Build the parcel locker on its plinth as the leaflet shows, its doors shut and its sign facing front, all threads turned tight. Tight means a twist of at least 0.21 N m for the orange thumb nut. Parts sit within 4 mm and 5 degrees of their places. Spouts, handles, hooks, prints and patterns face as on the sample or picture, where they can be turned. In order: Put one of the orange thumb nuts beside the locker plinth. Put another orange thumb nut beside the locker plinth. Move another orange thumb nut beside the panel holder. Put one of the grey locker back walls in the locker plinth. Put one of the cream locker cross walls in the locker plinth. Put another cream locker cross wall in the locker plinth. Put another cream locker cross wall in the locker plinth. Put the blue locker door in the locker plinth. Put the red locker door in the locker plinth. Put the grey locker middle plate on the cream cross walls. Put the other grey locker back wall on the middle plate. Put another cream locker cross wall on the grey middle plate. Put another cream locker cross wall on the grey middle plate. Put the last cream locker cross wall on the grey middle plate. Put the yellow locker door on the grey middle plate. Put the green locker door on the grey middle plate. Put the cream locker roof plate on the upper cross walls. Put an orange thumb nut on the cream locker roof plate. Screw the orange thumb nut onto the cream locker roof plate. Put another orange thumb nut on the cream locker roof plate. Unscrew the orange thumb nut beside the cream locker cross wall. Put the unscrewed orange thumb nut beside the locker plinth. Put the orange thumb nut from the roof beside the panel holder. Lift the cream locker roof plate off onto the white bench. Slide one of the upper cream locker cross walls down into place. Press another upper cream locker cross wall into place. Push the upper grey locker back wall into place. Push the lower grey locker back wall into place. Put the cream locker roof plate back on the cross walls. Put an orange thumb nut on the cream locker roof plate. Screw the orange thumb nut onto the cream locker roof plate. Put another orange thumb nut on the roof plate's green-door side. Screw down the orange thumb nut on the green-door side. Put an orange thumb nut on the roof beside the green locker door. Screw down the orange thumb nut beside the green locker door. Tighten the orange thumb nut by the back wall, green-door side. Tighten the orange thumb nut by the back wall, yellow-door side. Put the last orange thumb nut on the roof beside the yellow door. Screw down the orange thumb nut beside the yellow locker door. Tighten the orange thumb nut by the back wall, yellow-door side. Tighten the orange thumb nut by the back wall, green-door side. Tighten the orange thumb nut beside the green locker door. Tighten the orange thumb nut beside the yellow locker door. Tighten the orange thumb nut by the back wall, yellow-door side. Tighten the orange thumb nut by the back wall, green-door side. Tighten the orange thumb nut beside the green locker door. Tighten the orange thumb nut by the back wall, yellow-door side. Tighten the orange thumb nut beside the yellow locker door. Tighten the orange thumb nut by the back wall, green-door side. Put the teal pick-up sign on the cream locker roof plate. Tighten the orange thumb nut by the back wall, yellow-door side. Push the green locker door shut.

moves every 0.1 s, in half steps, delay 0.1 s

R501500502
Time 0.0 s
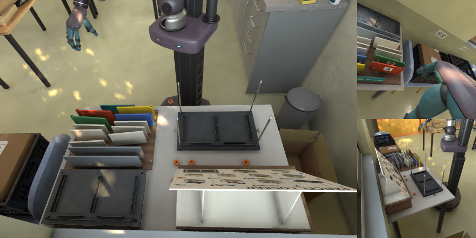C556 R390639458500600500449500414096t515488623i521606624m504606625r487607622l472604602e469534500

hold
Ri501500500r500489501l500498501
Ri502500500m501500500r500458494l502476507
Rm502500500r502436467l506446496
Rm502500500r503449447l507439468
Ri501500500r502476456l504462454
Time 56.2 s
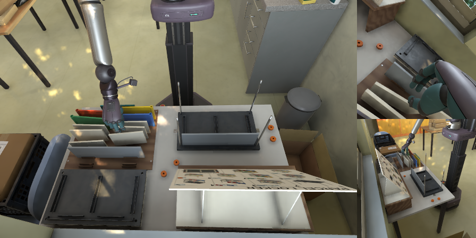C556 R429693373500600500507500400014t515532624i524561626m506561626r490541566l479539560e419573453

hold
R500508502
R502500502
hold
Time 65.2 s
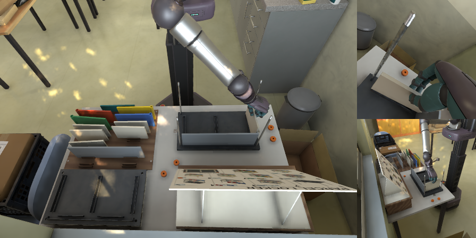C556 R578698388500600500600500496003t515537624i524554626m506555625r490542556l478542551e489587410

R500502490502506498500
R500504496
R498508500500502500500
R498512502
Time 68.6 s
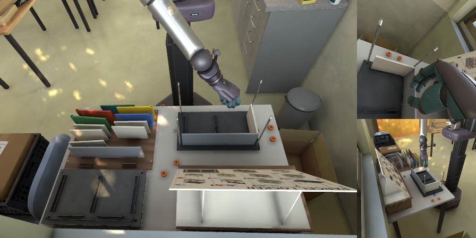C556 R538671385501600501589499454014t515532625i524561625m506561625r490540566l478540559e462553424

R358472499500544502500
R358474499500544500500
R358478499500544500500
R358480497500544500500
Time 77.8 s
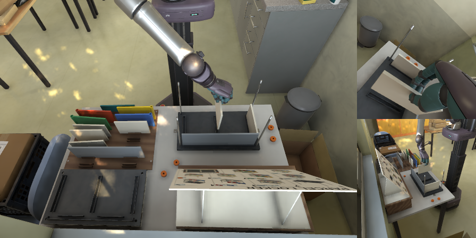C556 R537677390500600501600500497003t515538624i524556626m507556625r490542556l478542551e450571423

R502610502
R500596504
R498576502
R500546502
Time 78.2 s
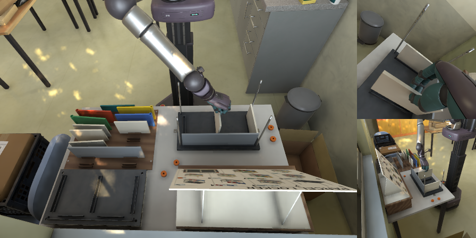C556 R537695390500600501600500497003t515538624i524556626m507556625r490542556l478542551e452585420

R500522502
hold
hold
hold
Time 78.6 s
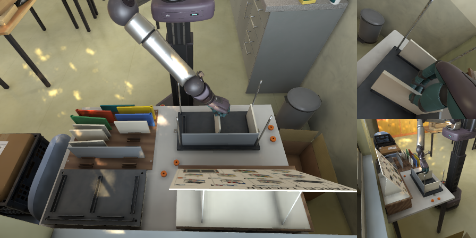C556 R537698390500600500600500497003t515538624i524556626m507556625r490542556l478542551e452587420

hold
hold
R498496502
R496496502
hold
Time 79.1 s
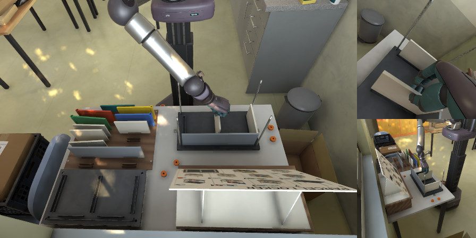C556 R537698390500600500600500497003t515538624i524556626m507556625r490542556l478542551e452587420

hold
hold
R498502496500500498500
R498504490498500494500
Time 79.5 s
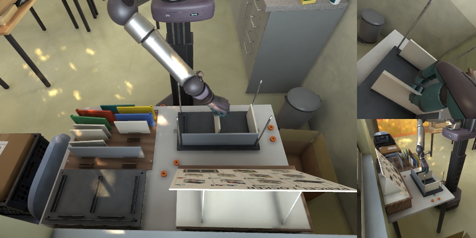C556 R537698390500600500600500497003t515538624i524556626m507556625r490542556l478542551e452587420

R498504488498500492500
R498504492
R500506496500498496500
R500508500
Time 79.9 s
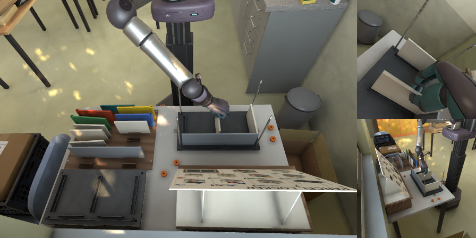C556 R537699388504600500600496497003t515538624i524556626m507556625r490542556l478542551e450592422

R500512500
R498514502
R500516502
R500516504
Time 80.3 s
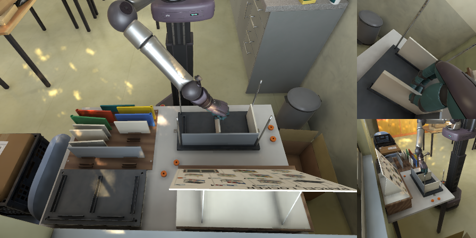C556 R537701388504600500600496498003t515538624i524556626m507556625r490542556l478542551e450595422

R500512504
hold
hold
hold
Rt500506498i499497499m500497499
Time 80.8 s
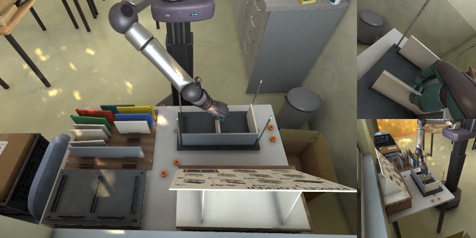C556 R537703388504600500600496498004t515537624i524556626m507556625r490542556l478542551e450596422

Rt500501500i500499500m500499500
Rt500498500i500502500m500502500
Rt500496500i500504500m500504500
Ri500504500m500504500
Ri500504500m500503500
Ri500502500r500498503l500498504
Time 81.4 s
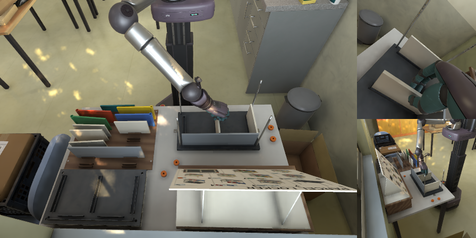C556 R537703388504600500600496498011t515534624i524560626m507560625r490542556l478542551e450596422

Rt500499500r500498506l500499504
R500484502r500499505l501497504
R500458502r500500503l501498503
R488426502r500500502l501499503
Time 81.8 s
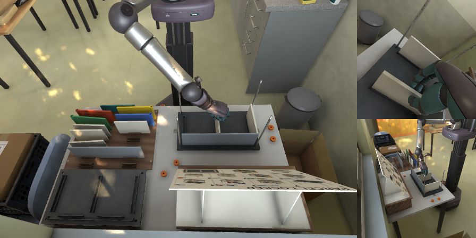C556 R537701388504600500600496498013t515533624i524561626m507561625r490540562l478539556e450594422

R468400501r500500502
R444396503500506500500r500500502
R426412503500518500500r500500502l500500501e435426549
R416436504502532500500r500500502l500500501
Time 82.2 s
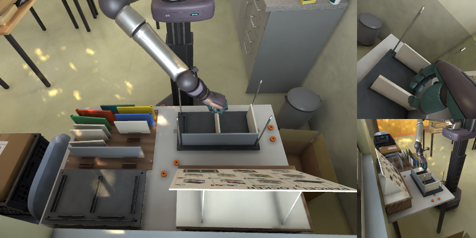C556 R530685388504600499600496494014t515533624i524561626m507561625r490540564l479539558e442580426

R414454504502542500500r500500502
R412466504502546500500
R408474504502548502500
R404480502502550502500
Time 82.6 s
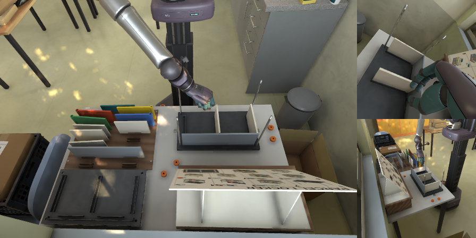C556 R515678388504600499595496469014t515533624i524561626m507561625r490540566l478539559e433570436

R400484502502550502500
R396488502500550502500
R394490504500550502500
R392494504500550502500
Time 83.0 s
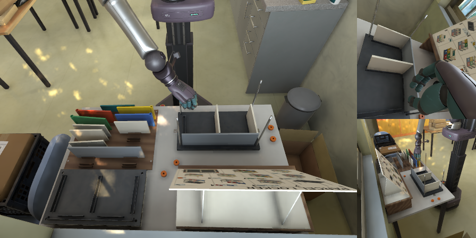C556 R498676388503600499582497443014t515533624i524561626m507561625r490540566l478539559e428561445

R388496504502550500500
R386500504502550502500
R388502504502550502500
R390504504500550502500
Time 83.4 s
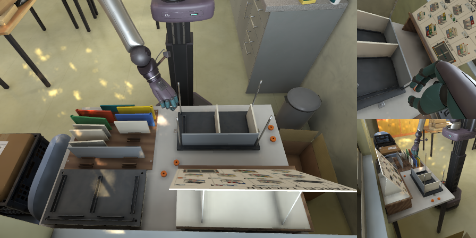C556 R478676389502600499562498422014t515533624i524561626m507561625r490540566l478539559e424556453

R392508504500550502500
R394510504500550502500
R398514502502550502500
R404518502502550502500
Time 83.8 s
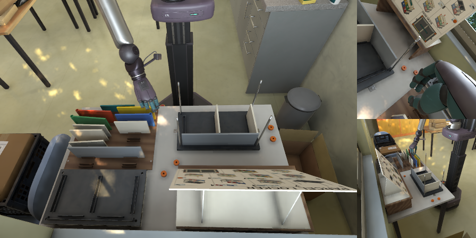C556 R460677389501600499536499407014t515533624i524561626m507561625r490540566l478539559e422554458

R406522502502550502500
R410526502500550502500
R416530502500550502500
R422544505500542502500
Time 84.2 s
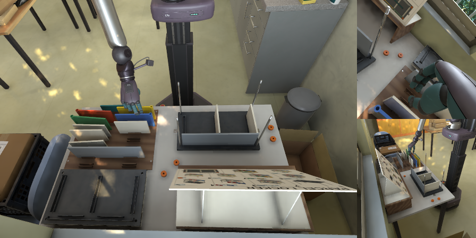C556 R445682389501600500508500400014t515533624i524561626m507561625r490540566l478539559e423554457

R422564503
R432578503
R450582503
R474566504
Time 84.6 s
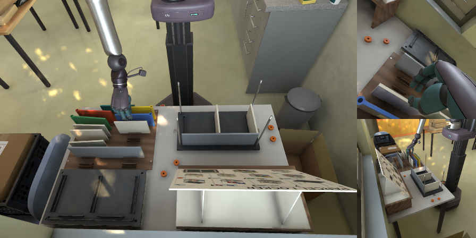C556 R433694389500600500497500400014t515533624i524561626m507561625r490540566l478539559e418565457

hold
R500514502
hold
hold
